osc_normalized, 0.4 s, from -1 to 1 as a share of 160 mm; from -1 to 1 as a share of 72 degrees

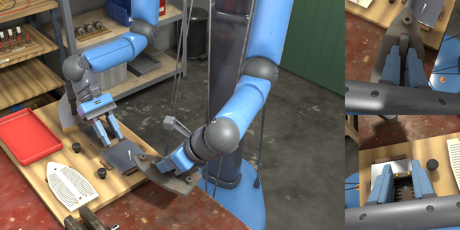R 486 -65 892, 20 68 -70, 96 -29 0, 31. L 514 133 916, -2 -68 -73, -100 3 0, 14. Base. Camera 1129 570 1623, -67 -45 -59, -55 84 -1

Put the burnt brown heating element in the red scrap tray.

[0.204, -0.495, -0.035, 0.000, 0.000, 0.000, 1.00, 0.000, 0.000, 0.000, 0.000, 0.000, 0.000, 0.99, 0.000, 0.000, 0.000]
